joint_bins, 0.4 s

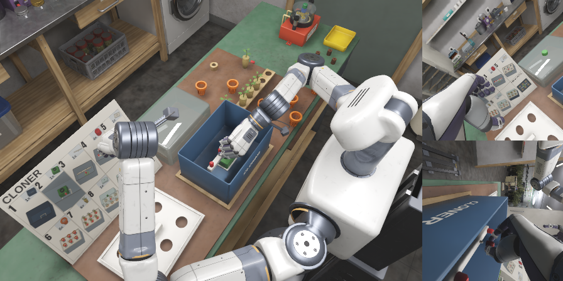R joints 70 39 -68 138 56 -57 -27, 409 24 142, 68 25 -68, -34 94 0, 2, tips 16 35 125, 16 59 126, 6 44 67, -10 41 60, -21 40 54. L joints 97 57 -53 104 82 -101 34, 520 280 337, 0 0 -100, -99 17 0, 59, tips 15 -10 124, 21 -85 126, 4 -84 125, -12 -85 122, -27 -87 109. Torso joints 643. Base. Camera 105 510 1022, 33 -46 -82, -82 -58 -1

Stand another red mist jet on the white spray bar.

128 128 128 128 128 128 128 1 128 128 128 128 128 128 128 128 128 128 128 128 128 128 128 128 128 128 128 128 128 128 159 128 128 128 128 128 128 128 128 128 128 128 128 128 128 128 128 128 128 128
